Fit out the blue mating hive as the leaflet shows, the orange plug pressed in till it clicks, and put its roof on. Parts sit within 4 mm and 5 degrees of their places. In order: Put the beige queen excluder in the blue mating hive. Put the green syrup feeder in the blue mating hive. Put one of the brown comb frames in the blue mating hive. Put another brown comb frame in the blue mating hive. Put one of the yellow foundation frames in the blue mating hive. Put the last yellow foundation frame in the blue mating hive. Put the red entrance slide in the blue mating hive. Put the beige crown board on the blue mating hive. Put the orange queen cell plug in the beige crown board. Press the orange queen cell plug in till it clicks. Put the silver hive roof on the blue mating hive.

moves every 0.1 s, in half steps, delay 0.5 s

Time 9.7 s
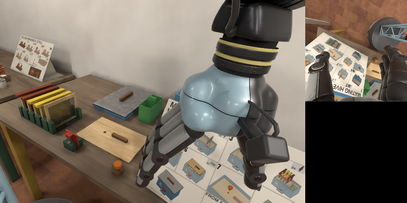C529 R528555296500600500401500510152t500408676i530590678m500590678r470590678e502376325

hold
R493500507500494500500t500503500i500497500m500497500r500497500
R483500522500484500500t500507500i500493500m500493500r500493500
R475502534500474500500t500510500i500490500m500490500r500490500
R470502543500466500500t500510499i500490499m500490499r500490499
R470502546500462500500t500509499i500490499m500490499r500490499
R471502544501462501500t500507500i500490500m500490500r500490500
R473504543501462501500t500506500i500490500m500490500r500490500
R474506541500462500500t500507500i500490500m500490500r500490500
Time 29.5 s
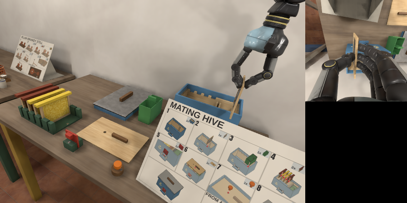C529 R588543389493600505413491548000t500487676i530510677m500510678r470510678e492420397

B531500500
B516500500
hold
hold
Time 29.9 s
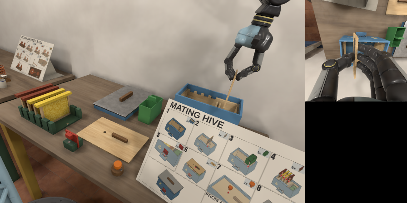C529 R590544410493600504413491548000t500487676i530510677m500510678r470510678e494420420

hold
hold
hold
hold
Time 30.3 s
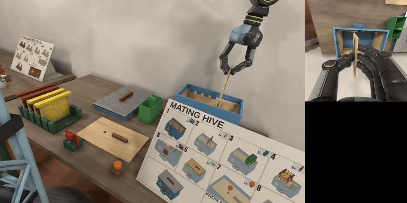C529 R591544421492600504413492548000t500487676i530510677m500510678r470510678e495420428

hold
hold
hold
hold
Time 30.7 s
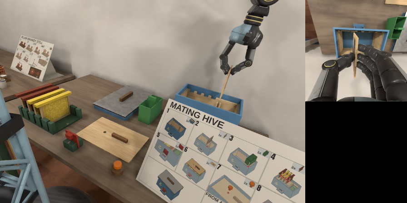C529 R591544421492600504413491548000t500487676i530510677m500510678r470510678e495420428

hold
R499498501
hold
hold
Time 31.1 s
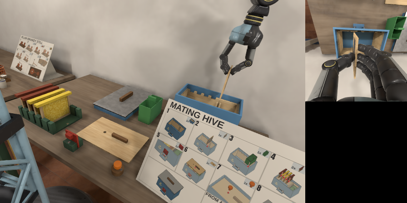C529 R591544421492600504413491548000t500487676i530510677m500510678r470510678e495420428

hold
R499520499
R500540497501498501500
R500550497503498503500
R500546497
R499540499
R499536501501500499500
R500534500
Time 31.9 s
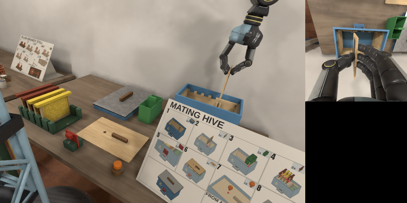C529 R591548420492600504413491548000t500487676i530510677m500510678r470510678e496423427

R499538499
R500538500
R500544500
R500562500
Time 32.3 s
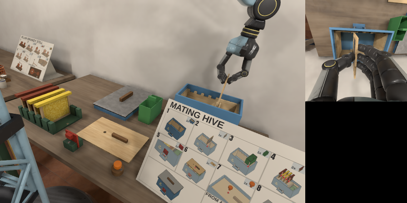C529 R591557420491599505412490547000t500487676i530510677m500510678r470510678e498429426

R500580500
R500586500
R500578500
R499556501
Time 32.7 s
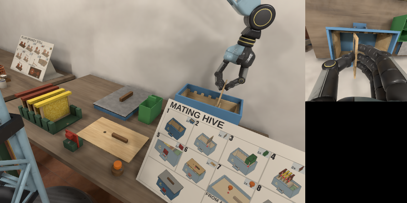C529 R591566420491599505412490547000t500487676i530510677m500510678r470510678e499436425

R497536500e505522488
R500526500
R499524499
R500514500
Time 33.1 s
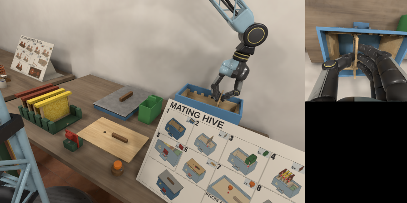C529 R592581420491599505412490547000t500487676i530510677m500510678r470510678e501450421

Rt500526486r500484493
hold
hold
Rt500486499i500507499m500507499r500507499
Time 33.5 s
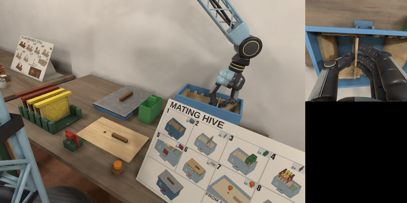C529 R591589420491599506412490547000t500487676i530510677m500510678r470510678e502455419

Rt500489497i500510501r500510501
Rt500491496i500516505m500507499r500517505
Rt500489500i500516504m500509500r500517504
Rt500494502i500517503m500510501r500517503
Rt500497503i500517502m500507501r500517502
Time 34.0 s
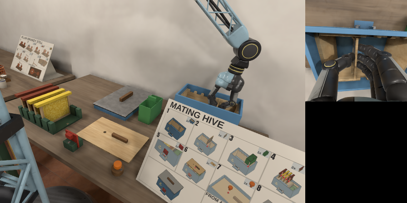C529 R592590420492599506412490547002t500486675i530511677m500511677r470510678e502456419

Ri500517502m500503501r500517502
Ri500517501r500518501
Ri500518500r500518500
Ri500518499r500518499
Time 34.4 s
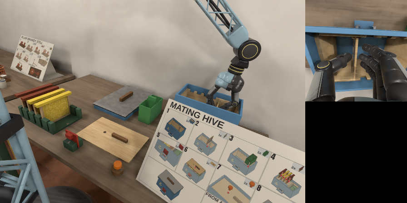C529 R592590420492599506412490547025t500473674i530530681m500521677r470530682e502456419

Ri500518498r500518498
Ri500518497r500518497
Ri500509496r500507496
Ri500513497r500515496
